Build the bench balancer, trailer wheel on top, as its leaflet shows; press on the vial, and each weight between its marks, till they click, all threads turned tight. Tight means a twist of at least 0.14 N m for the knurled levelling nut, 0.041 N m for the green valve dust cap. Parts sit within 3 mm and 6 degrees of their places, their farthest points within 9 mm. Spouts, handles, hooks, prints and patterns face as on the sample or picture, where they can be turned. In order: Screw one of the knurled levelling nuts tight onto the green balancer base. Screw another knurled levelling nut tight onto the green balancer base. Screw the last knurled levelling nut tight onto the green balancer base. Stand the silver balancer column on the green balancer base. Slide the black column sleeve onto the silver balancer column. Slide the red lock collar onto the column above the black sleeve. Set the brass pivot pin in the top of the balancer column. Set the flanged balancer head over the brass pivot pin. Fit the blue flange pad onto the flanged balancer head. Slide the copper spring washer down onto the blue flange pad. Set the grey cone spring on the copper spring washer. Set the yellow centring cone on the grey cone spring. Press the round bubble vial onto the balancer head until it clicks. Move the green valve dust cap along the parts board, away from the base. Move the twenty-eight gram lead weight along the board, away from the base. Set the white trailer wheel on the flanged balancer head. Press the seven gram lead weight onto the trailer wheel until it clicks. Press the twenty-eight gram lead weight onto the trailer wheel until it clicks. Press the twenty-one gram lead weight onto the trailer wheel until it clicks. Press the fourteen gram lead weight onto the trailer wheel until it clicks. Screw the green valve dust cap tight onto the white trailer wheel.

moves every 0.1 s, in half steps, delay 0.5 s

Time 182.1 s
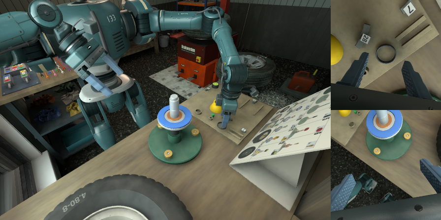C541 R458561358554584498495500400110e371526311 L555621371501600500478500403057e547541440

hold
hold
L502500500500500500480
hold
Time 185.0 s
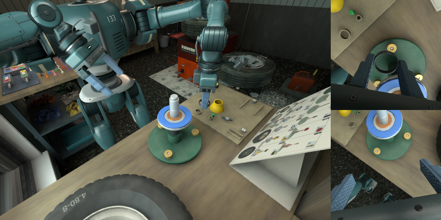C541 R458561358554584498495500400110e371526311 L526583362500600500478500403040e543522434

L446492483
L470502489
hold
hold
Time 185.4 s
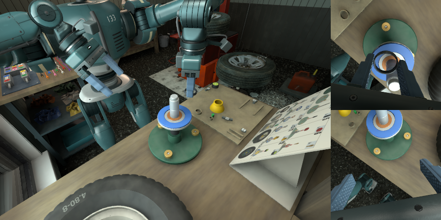C541 R458561358554584498495500400110e371526311 L514570358501600500478500403040e539515428

hold
hold
L500518500
L502532500
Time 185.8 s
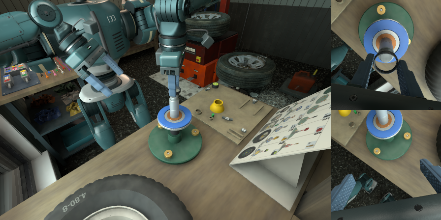C541 R458561358554584498495500400110e371526311 L502567354501600500478500403040e535512421

L502534502
L500524500
L500520500
L500520500
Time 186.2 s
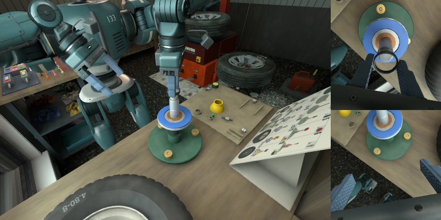C541 R458561358554584498495500400110e371526311 L502567354500600500478500403040e535513421

L500528500
L500538500e501510496
L500546502
L500548500
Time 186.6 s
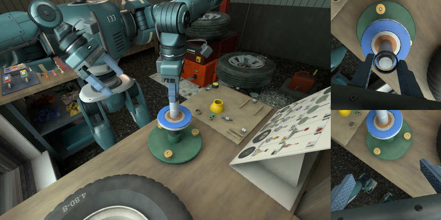C541 R458561358554584498495500400110e371526311 L502573354500600500478500403040e536516421

L500548500
L500544500
L500534500
L500524500
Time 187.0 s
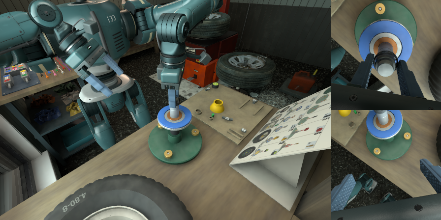C541 R458561358554584498495500400110e371526311 L502580354500600500478500403040e536518420

L500514500
hold
hold
L500500500500500500515
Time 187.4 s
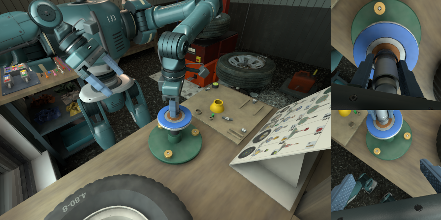C541 R458561358554584498495500400110e371526311 L503589354500600500478500403040e537522419

hold
hold
hold
hold
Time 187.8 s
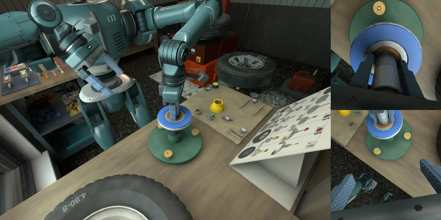C541 R458561358554584498495500400110e371526311 L503592354500600500478500403040e537523419

hold
L500478500
L500454500
L500430500
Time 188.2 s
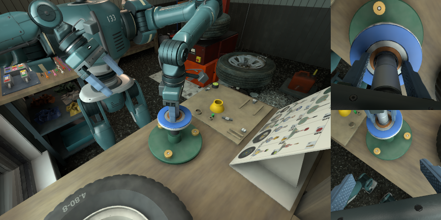C541 R458561358554584498495500400110e371526311 L503592354500600500478500403055e537523419

L500418500
L504412501500502500500e492456512
L512418508500504500505
L536446530500512500500
L560480552502518500500
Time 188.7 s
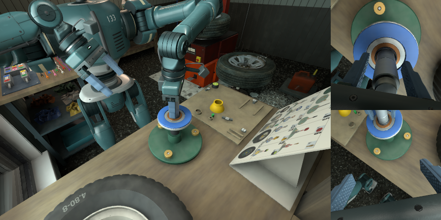C541 R458561358554584498495500400110e371526311 L502584354500600500478500403055e537520420

L574514564502522500500
L574538564500524500500
L570556563500524500500
L567564559500522500500e523534573
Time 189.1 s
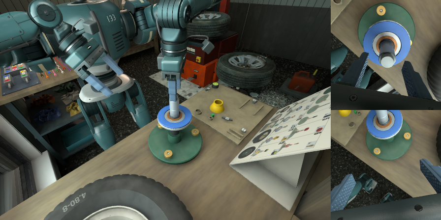C541 R458561358554584498495500400110e371526311 L505568357500600500474500404060e537513425

L565564557500522500500
L565564557500522500500
L565564559502520500500
L565564557502520500500
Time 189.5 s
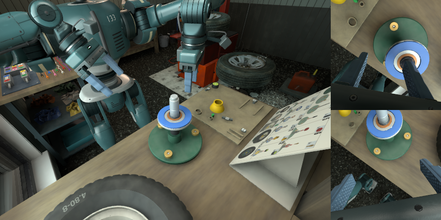C541 R458561358554584498495500400110e371526311 L519572368500600500460500408060e543517437

L567564557500522498500
L567564557500522498500
L565564557500520500500
L563562556500520500500
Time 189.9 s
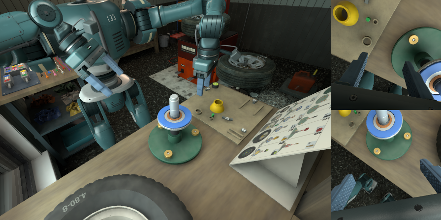C541 R458561358554584498495500400110e371526311 L534587382500600500445500417060e547527455

L551550546500516500500e494514536
L539536534500512498500e496506521
L521518517500508498500
hold
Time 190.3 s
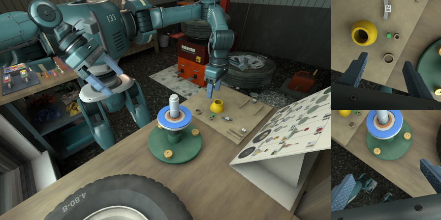C541 R458561358554584498495500400110e371526311 L548601394500600500432500426060e547534467

hold
hold
L500518500
L500536500500498500500
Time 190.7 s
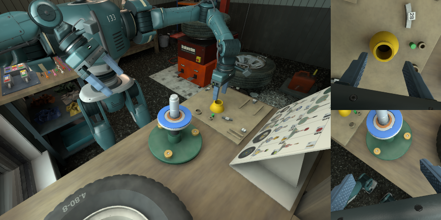C541 R458561358554584498495500400110e371526311 L557609401500600500426500433060e546536473

L500542500
L498536500
L498528500
L500524500
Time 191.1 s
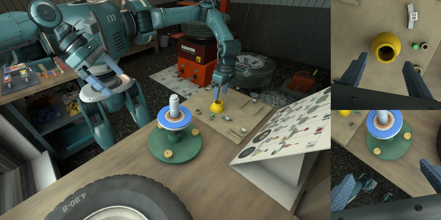C541 R458561358554584498495500400110e371526311 L557610401501600500425500433060e546536473

L500514500
hold
hold
L500498500500500500478
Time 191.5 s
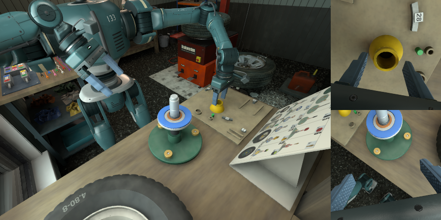C541 R458561358554584498495500400110e371526311 L556617401500600500426500433060e547538471

hold
hold
hold
hold
hold
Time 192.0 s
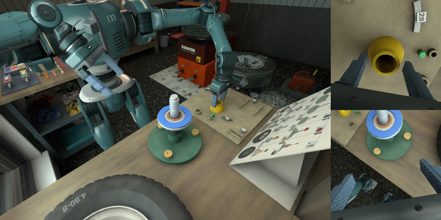C541 R458561358554584498495500400110e371526311 L556620401501600500426500433060e547539471

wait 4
L497476496
L490450490
L471428473
L452418458
L440414446e505468459
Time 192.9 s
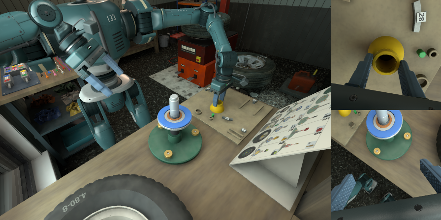C541 R458561358554584498495500400110e371526311 L556620401500600500426500433044e547539471

L437416442e503460451
L435418443
L435420445
L435420445
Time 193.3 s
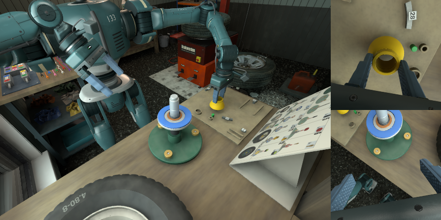C541 R458561358554584498495500400110e371526311 L554611398501600500426500433044e547537471

L435418443
L437418442
L437418442
L435418445e476450431
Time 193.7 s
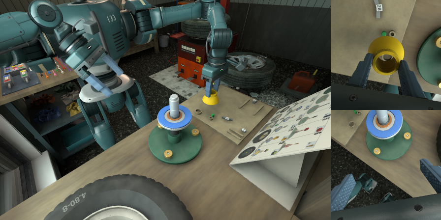C541 R458561358554584498495500400110e371526311 L539592386501600500426501433044e547528458

L433422443e469448428
L430438437e466460425
L425458432e461470420
L433480441e465482429
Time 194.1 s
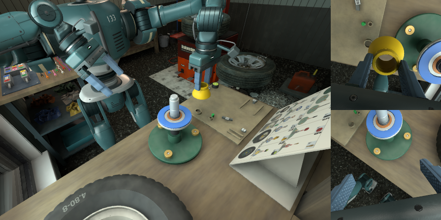C541 R458561358554584498495500400110e371526311 L526575374501600500426501433044e545520445

L449494454e472492448
L473500476e485498472
L490500492e494498491
Le500498500
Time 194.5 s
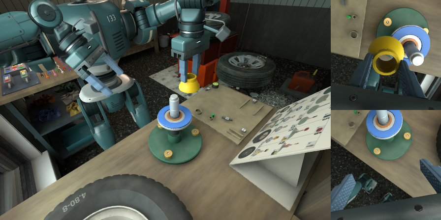C541 R458561358554584498495500400110e371526311 L511560362501600500426501433044e538511429

hold
hold
L500500500
hold
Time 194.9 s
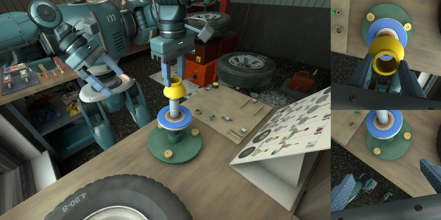C541 R458561358554584498495500400110e371526311 L502559354501600500426501433044e534510421

L500500502
hold
L500500500
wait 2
L500516502
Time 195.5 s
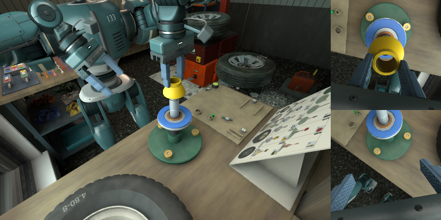C541 R458561358554584498495500400110e371526311 L502559354501600500426501433044e534510422

L500534502500502502500
L500536502
L500524500500500500500
L498520500
L498524500
L500534500
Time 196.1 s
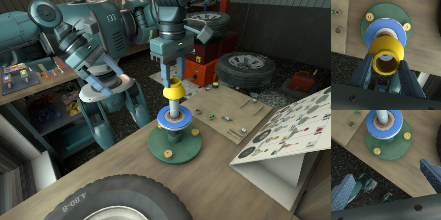C541 R458561358554584498495500400110e371526311 L502560354501600500426501433044e534510422

L500544500
L500550502
L500548500e504516497
L500540500
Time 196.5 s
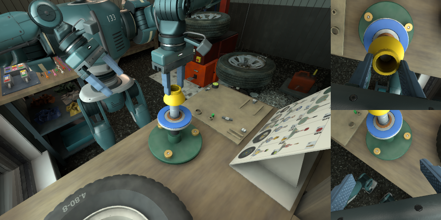C541 R458561358554584498495500400110e371526311 L502567354500600500426500433044e536514421

L500526500
L500514500
hold
L500500500
